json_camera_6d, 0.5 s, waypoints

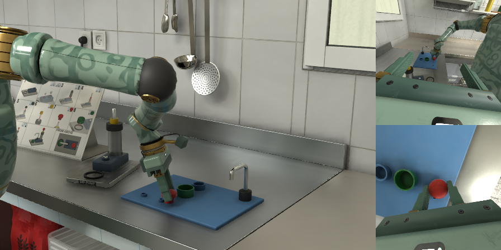R -51 184 1357, 30 94 19, -14 23 -96, 40. L -496 -195 1588, 80 22 -57, -61 30 -74, 110. Base. Camera 546, 1 -97 -24
{"right": {"position": [-0.051, 0.184, 1.357], "rotation": [0.945, -0.260, -0.198, -0.137, 0.234, -0.962], "gripper": 0.040}, "left": {"position": [-0.496, -0.195, 1.588], "rotation": [-0.006, -0.929, -0.370, -0.606, 0.297, -0.737], "gripper": 0.110}, "base": [0.000, 0.000, 0.000]}

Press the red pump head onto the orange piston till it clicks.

{"right": {"position": [-0.128, 0.053, 1.455], "rotation": [0.857, -0.395, 0.331, 0.438, 0.218, -0.872], "gripper": 0.031}, "left": {"position": [-0.496, -0.195, 1.588], "rotation": [-0.006, -0.929, -0.370, -0.606, 0.298, -0.737], "gripper": 0.110}, "base": [0.000, 0.000, 0.000]}
